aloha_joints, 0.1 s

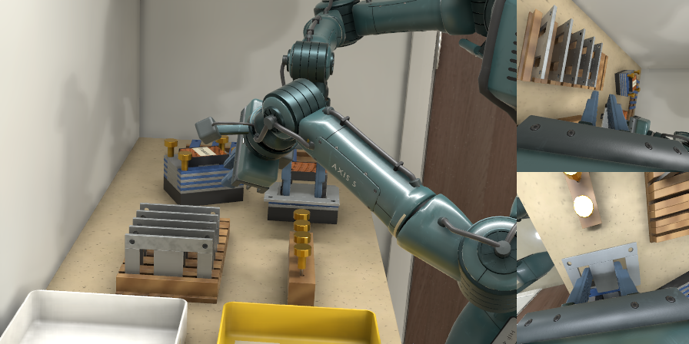R joints 73 48 -88 120 75 -87 -5, 373 -164 85, 0 0 -100, 98 -21 0, 40. L joints 44 23 -44 100 66 -67 47, 506 -18 164, 26 -73 -63, -17 -68 71, 17. Torso joints 426. Base. Camera 646 1118 553, -15 -94 -32, -99 14 5
[0.768, 0.400, -0.764, 1.746, 1.153, -1.167, 0.821, 0.15, 1.270, 0.830, -1.529, 2.090, 1.308, -1.513, -0.093, 0.36, 0.426, 0.000, 0.000, 0.000]

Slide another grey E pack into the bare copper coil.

[0.934, 0.313, -0.921, 1.653, 0.914, -1.313, 0.903, 0.15, 1.225, 0.861, -1.557, 2.096, 1.254, -1.470, -0.132, 0.25, 0.426, 0.000, 0.000, 0.000]
